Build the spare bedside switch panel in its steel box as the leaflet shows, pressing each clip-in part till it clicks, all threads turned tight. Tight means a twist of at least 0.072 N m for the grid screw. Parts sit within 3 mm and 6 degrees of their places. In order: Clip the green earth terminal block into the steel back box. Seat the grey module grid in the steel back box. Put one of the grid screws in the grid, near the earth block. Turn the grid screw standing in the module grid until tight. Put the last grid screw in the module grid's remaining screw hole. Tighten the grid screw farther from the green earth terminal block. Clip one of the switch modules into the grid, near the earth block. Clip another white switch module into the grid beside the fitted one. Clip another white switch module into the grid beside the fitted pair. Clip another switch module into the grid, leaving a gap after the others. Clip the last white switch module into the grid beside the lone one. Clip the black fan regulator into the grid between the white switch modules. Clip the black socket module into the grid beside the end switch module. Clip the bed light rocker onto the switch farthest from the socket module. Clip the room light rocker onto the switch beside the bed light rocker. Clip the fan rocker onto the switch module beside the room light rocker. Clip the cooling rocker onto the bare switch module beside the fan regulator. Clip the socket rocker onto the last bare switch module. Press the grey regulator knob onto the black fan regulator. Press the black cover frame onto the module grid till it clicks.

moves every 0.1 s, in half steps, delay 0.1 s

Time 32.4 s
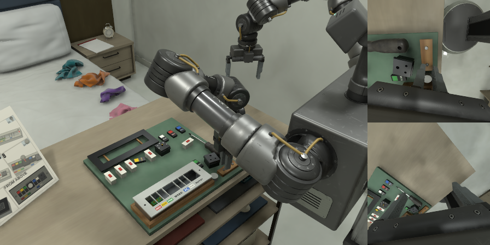C536 R556653534500600500599500512110e617562534 L535701461500600500544500410017e488599438

L498522501
hold
hold
hold
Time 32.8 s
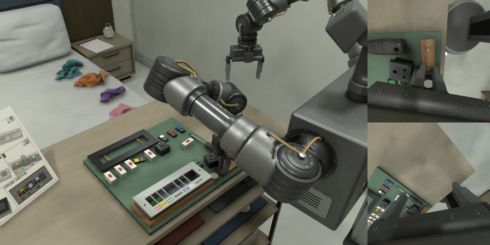C536 R556653534500600500599500512110e617562534 L534705461500600500544500410017e488603439

L500500500500500500483
hold
hold
hold
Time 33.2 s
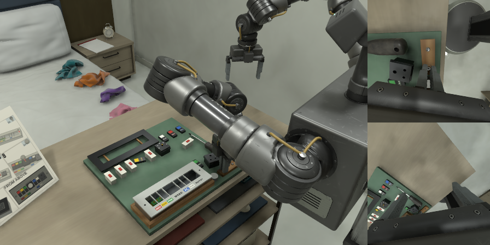C536 R556653534500600500599500512110e617562534 L534705461500600500544500410008e488603439

L500486500
L500462500
L485440490500486500500
L464434472500466500500e474440441
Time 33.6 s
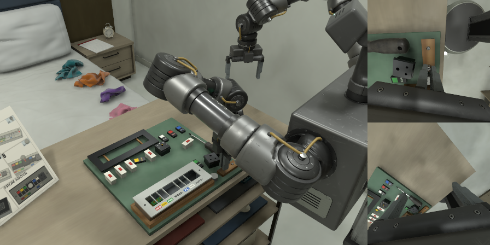C536 R556653534500600500599500512110e617562534 L534700461500600500545500411007e488600438

L435440451500442500500e455444410
L410452435500420500500e440458386
L395466425500406500500e433476367
L390478422500402500500e440490359
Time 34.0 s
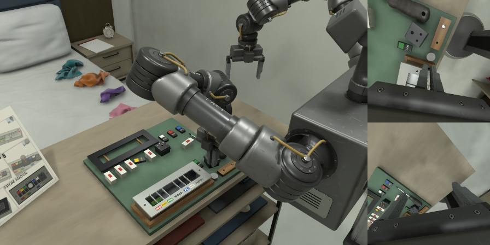C536 R556653534500600500599500512110e617562534 L523690453500600501574501432007e480590422

L392488421500400500500e449500356
L391492419498400501500e457508356
L389496418498400501500e469518359
L388502420500400500500e477526361
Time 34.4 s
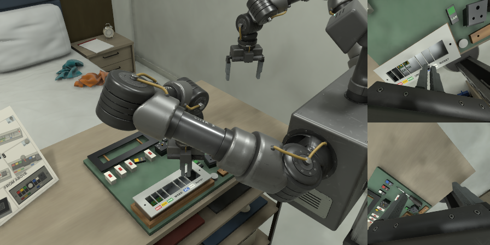C536 R556653534500600500599500512110e617562534 L498686435500600500600500505007e469589392

L392510421500402500500e489528375
L395514425498404501500
L413520436498420501500
L436524455499442502500
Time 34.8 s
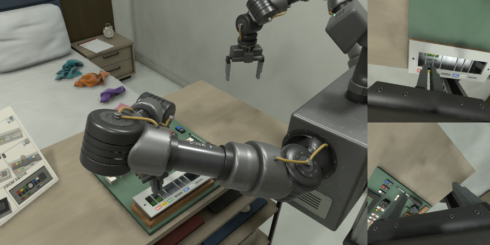C536 R556653534500600500599500512110e617562534 L476689419501600500574499567007e466595366

L464522474499468502500
L485512492
hold
L501498502501500502500
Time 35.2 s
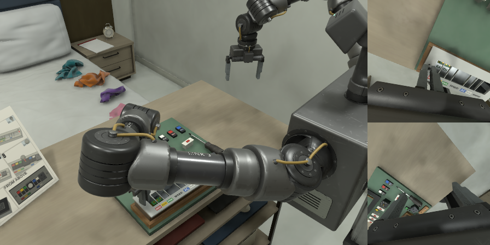C536 R556653534500600500599500512110e617562534 L470692414500600500559500581007e466600358

hold
hold
L500504500
L501508502
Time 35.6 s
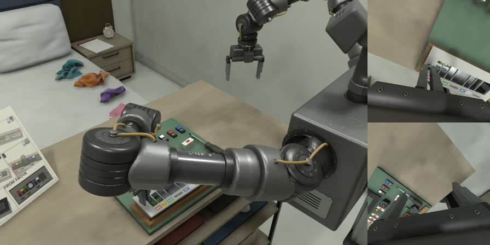C536 R556653534500600500599500512110e617562534 L470692414499600500559500581007e466600358

L501510502
L500510500
hold
hold
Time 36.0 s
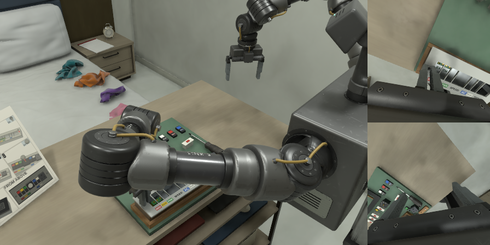C536 R556653534500600500599500512110e617562534 L470694414499600500559500581007e465601359

hold
L501506502
L500510500499508498500
L500510500499550498500
L500506500500596500500e500494500
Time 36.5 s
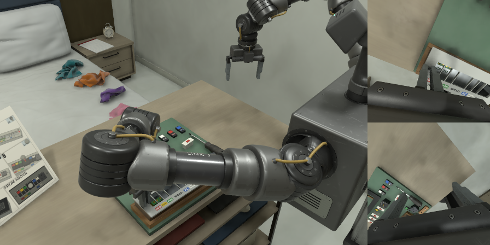C536 R556653534500600500599500512110e617562534 L470695414500600500561500579007e465602359

L500504500501622502500
L500504500500628500500
L500504500500628500500
L500504500500628500500
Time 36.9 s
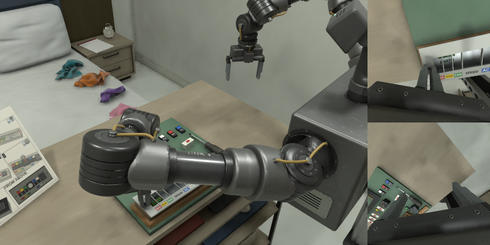C536 R556653534500600500599500512110e617562534 L470696414500600500599500517007e465601359

L500504500500628500500
L500504500500628500500
L500504500500630500500
L500504500500630500500
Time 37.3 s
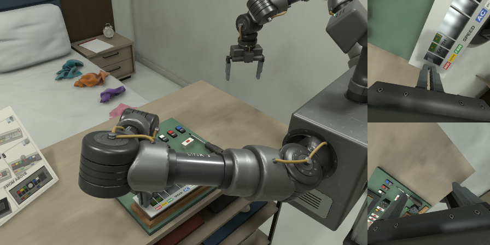C536 R556653534500600500599500512110e617562534 L469696414500600500575500434007e465602359

L501504502500630500500e500498506
L501504502500628500500
L502504501500630500500
L502504499500628500500e502496506
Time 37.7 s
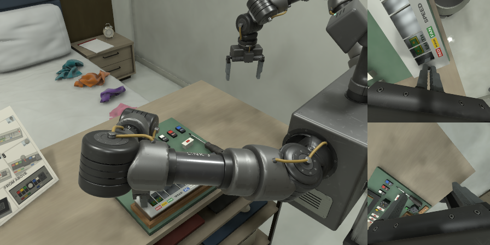C536 R556653534500600500599500512110e617562534 L469696415500600500495500400007e465602359

L502504499500630500500
L502504499500628500500e498512499
L502504499500628500500
L502504499500630500500
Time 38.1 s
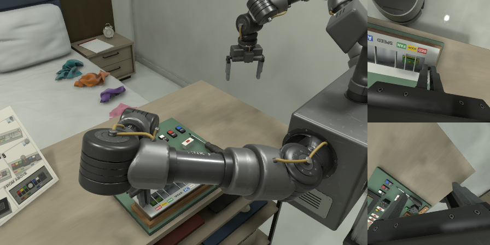C536 R556653534500600500599500512110e617562534 L469696415500600500419500441007e465602359

L502504499500628500500
L502504499500628500500e501498504
L502504499500630500500
L502504499500630500500e502494506
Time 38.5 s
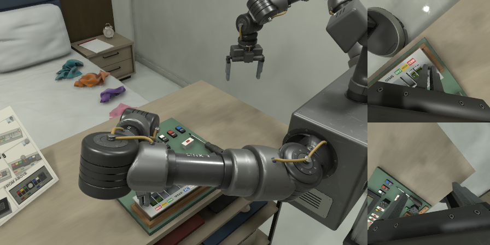C536 R556653534500600500599500512110e617562534 L470696415500600500403500526007e465603359

L501504498500630500500
L501504498500622500500
L500504500500580500500
L500504500500532500500
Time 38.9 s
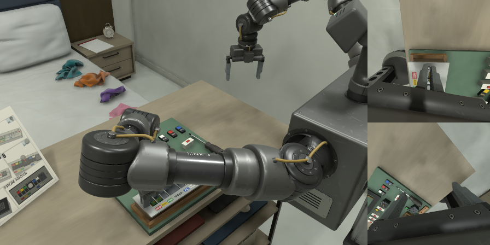C536 R556653534500600500599500512110e617562534 L470696415500600501459499591007e465602359

hold
hold
L500500500
hold
hold
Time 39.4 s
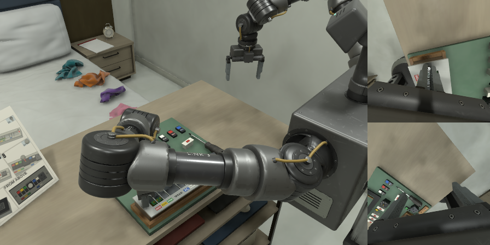C536 R556653534500600500599500512110e617562534 L470696415500600501473499596007e465602359

hold
L498502501500496500510
L498502501500486500509
L498504501500448500500
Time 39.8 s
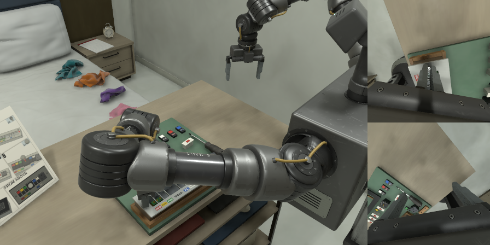C536 R556653534500600500599500512110e617562534 L470696415500600501472499596007e465602359

L500502500500408500500
L499500498500384500500e500502500
L500500500500380500500
L500500500500380500500
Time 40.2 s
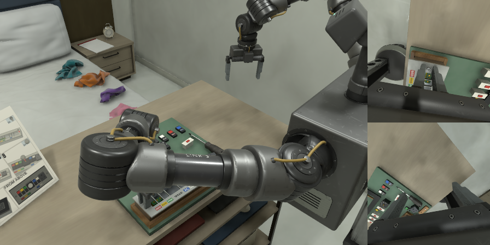C536 R556653534500600500599500512110e617562534 L469696415500600500427500568016e465603359

L502500499499380498500e500504500
L500498500500378500500
L500500500500380500500
L500500500500380500500e499500498
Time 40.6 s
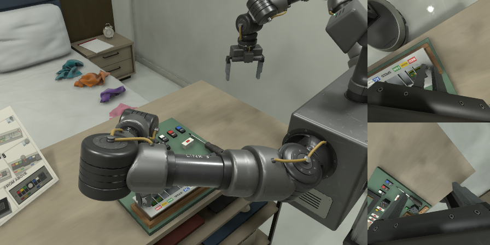C536 R556653534500600500599500512110e617562534 L469696415500600500400500490016e465604359

L500500500500378500500
L500498500500380500500
L502500499500380500500
L500500500500380500500e501500502
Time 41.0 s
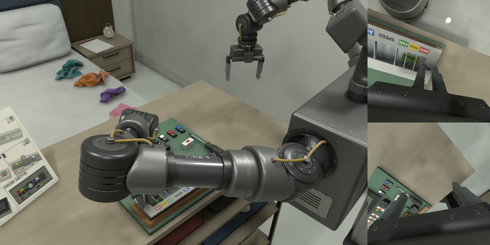C536 R556653534500600500599500512110e617562534 L469696415500600500442500419016e465604358

L500500500500380500500
L500500500500380500500
L502500499500380500500
L500500500500380500500e499504504
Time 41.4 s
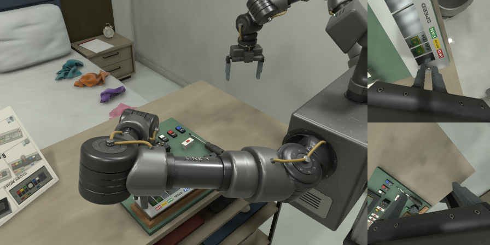C536 R556653534500600500599500512110e617562534 L470696415500600500521500402016e464605358

L500500500500378500500
L500500500499380498500
L502500499499380498500e500502500
L500500500500378500500
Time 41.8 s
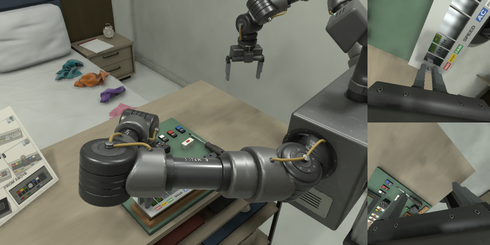C536 R556653534500600500599500512110e617562534 L470696414500600500587500451016e464607358

L500500500500378500500
L500500500500378500500e500502500
L500500500500388500500
L500498500500428500500
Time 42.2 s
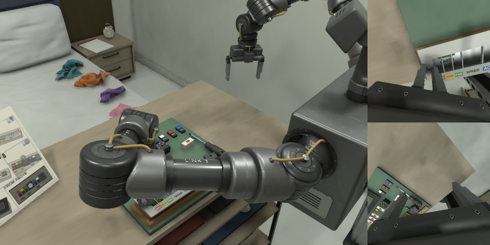C536 R556653534500600500599500512110e617562534 L469696415500600500595500533016e464607358

L500498500500470500500
hold
hold
L502500499500504500484
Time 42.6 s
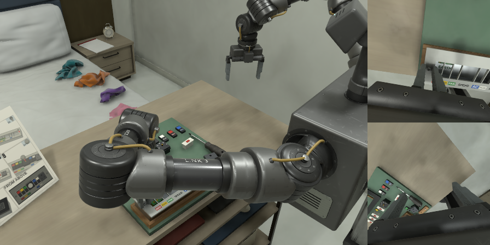C536 R556653534500600500599500512110e617562534 L469696415500600500579500561016e464607358

L502500499500516500500
L500500500500556500500
L500500500500598500500e501494502
L500500500500622500500
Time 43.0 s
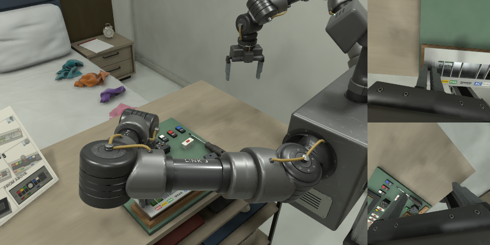C536 R556653534500600500599500512110e617562534 L470696414500600500588500548008e464607358

L500500500500628500500
L500500500500628500500e501498504
L500500500500628500500
L500500500500630500500e501494504
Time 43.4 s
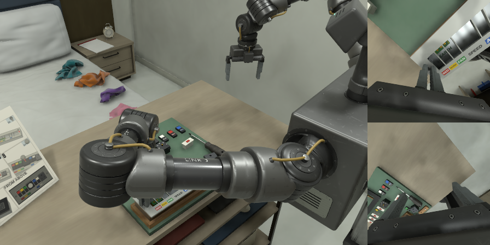C536 R556653534500600500599500512110e617562534 L470696414500600500597500474008e464606358

L500500500500630500500
L500500500500628500500e501494504
L500500500500628500500
L500500500500628500500e501494502
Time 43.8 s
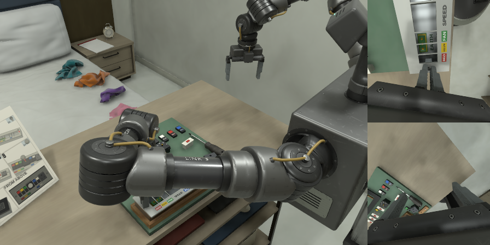C536 R556653534500600500599500512110e617562534 L470696415500600500530500405008e464606358

L500500500500628500500
L500500500500628500500e501496502
L500500500500628500500
L500500500502628499500e502494501
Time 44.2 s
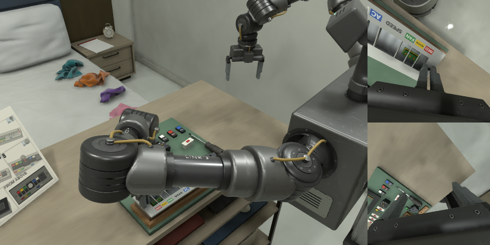C536 R556653534500600500599500512110e617562534 L470696415500600500453500412008e464605359

L500500500502628499500
L500500500500628500500
L500500500500628500500e501496504
L500500500500630500500
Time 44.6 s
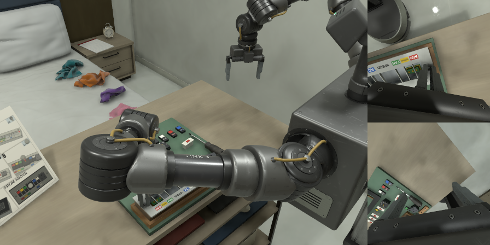C536 R556653534500600500599500512110e617562534 L470696415500600500400500492008e464604359

L500500500500628500500
L500500500500628500500e501496502
L500500500500628500500
L500500500500626500500e502488499
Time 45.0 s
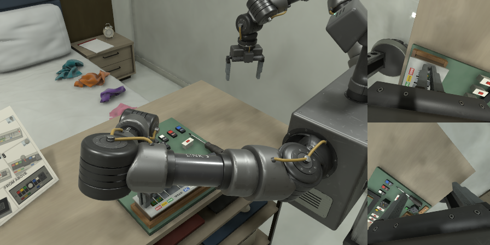C536 R556653534500600500599500512110e617562534 L470696415500600500424500565008e465603359

L500500500500620500500
L500500500500580500500
L500500500500532500500
hold
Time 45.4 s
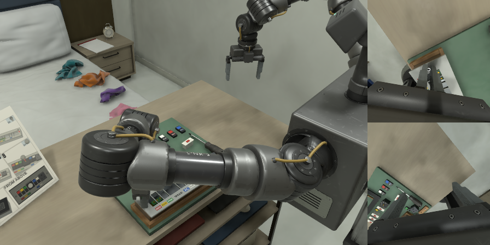C536 R556653534500600500599500512110e617562534 L470696415500600500502500600008e465602359

hold
L500500500500496500510
L500498500500486500509
L500498500500448500500
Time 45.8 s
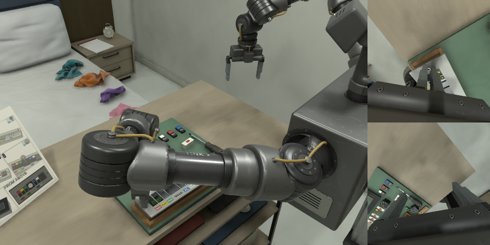C536 R556653534500600500599500512110e617562534 L470696415500600500504500600008e465602359

L500500500500408500500
L500500500500386500500e500502500
L500500500500382500500
L500498500500382500500
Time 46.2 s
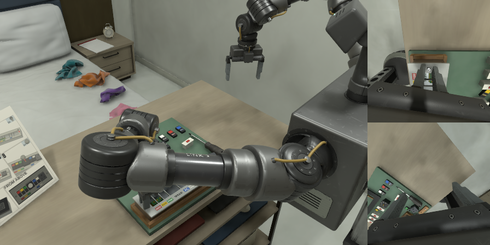C536 R556653534500600500599500512110e617562534 L469696414500600500452500588017e465603359

L502500499500382500500e499502498
L502500499500382500500
L500500500500384500500
L500500500500382500500e499504498
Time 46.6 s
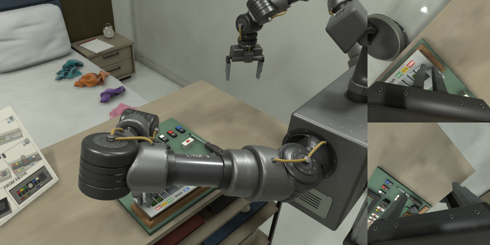C536 R556653534500600500599500512110e617562534 L470696415500600500403500525017e465603359

L500500500500382500500
L500500500500382500500
L500500500500382500500e499500498
L501500502500382500500
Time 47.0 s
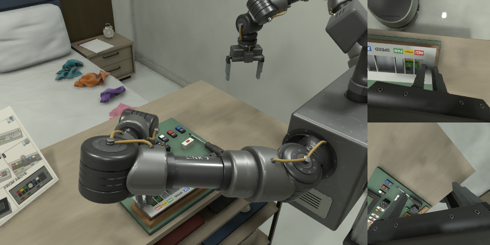C536 R556653534500600500599500512110e617562534 L469696414500600500422500437017e465605358

L501500502500380500500
L502500499500380500500
L500500500500380500500e500500500
L500498500500382500500
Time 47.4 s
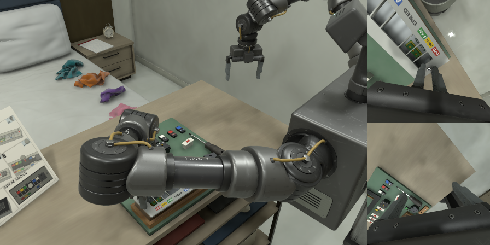C536 R556653534500600500599500512110e617562534 L470696415500600500484500401017e464605358

L500498500500382500500
L502500499499382498500
L500500500499382498500e500500500
L500500500500382500500
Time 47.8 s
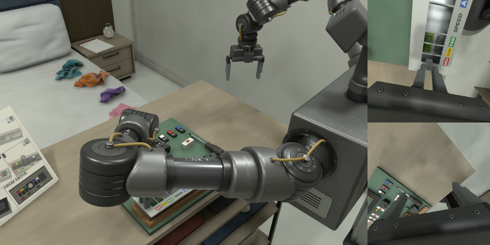C536 R556653534500600500599500512110e617562534 L470696415500600500569500428017e464606358

L500500500498380501500
L502500499500382500500
L500500500500382500500e499500498
L499500498500382500500
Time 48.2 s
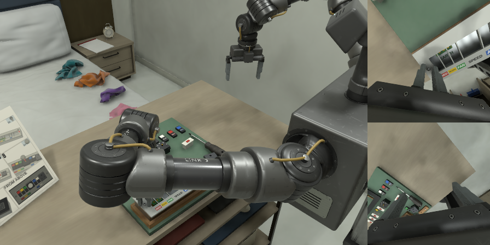C536 R556653534500600500599500512110e617562534 L470696415500600500600500503017e464607358

L500500500499388498500
L500500500500428500500
L500500500500470500500
hold
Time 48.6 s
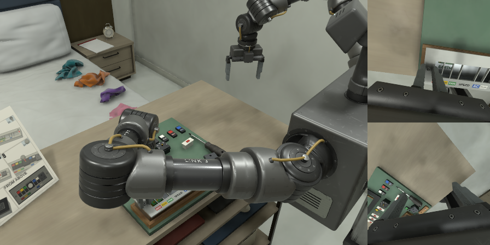C536 R556653534500600500599500512110e617562534 L469696415500600500580500560017e464607358

hold
hold
L500500500500504500483
L500500500500516500500
L500500500500556500500e501492502
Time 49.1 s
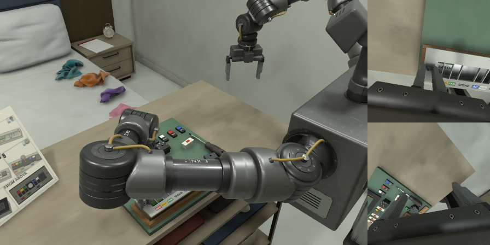C536 R556653534500600500599500512110e617562534 L469696415500600500580500560017e464607358

L502498499500598500500
L500498500500624500500
L500498500500628500500e501494498
L500498500500630500500
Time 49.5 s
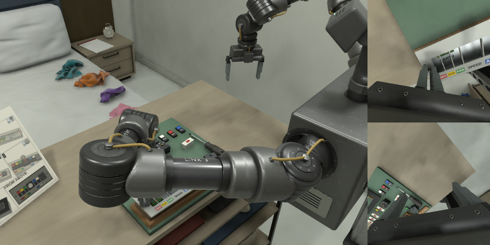C536 R556653534500600500599500512110e617562534 L470696415500600500600500497008e464607358

L500498500500628500500
L500498500501628502500e501494502
L500498500501628502500
L500498500500628500500
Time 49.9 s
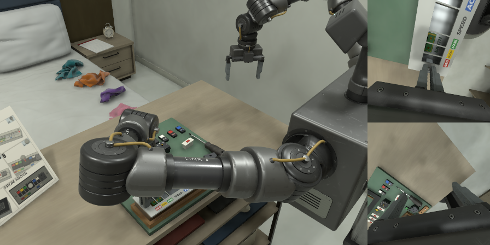C536 R556653534500600500599500512110e617562534 L470696415500600500560500420008e464606358

L500498500500628500500e501496504
L500498500500628500500
L500498500501628502500
L500498500500628500500e501492498
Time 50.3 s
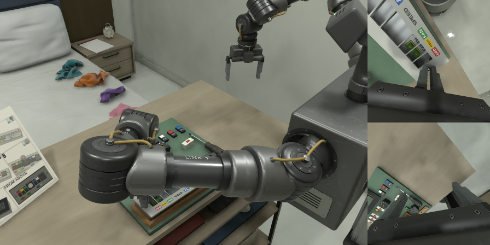C536 R556653534500600500599500512110e617562534 L470696415500600500475500403008e464605359

L500498500500628500500
L500498500500628500500
L500498500502628499500e502494499
L500498500502628499500
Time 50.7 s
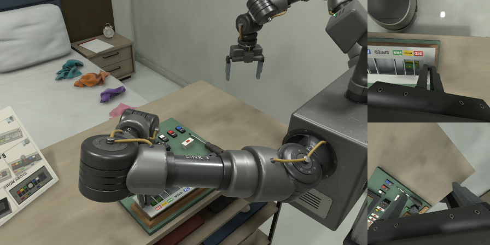C536 R556653534500600500599500512110e617562534 L470696414500600500409500459008e464604359

L500498500500628500500
L500498500500628500500e501496504
L501498502500628500500
L501498502500628500500
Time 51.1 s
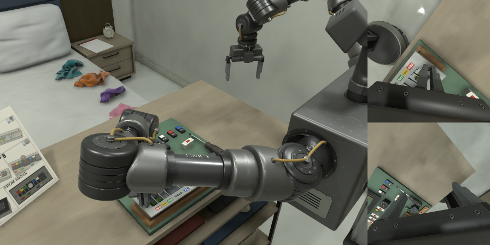C536 R556653534500600500599500512110e617562534 L469696414500600500406500535008e465603359

L501498502500628500500e501494502
L500498500500630500500
L502498499500622500500
L502498499500578500500e501492498
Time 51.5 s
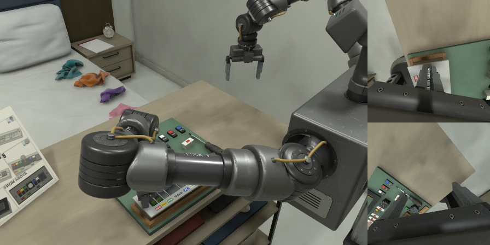C536 R556653534500600500599500512110e617562534 L469697415500600500481500598008e465603359

hold
L500498500500506500500
hold
hold
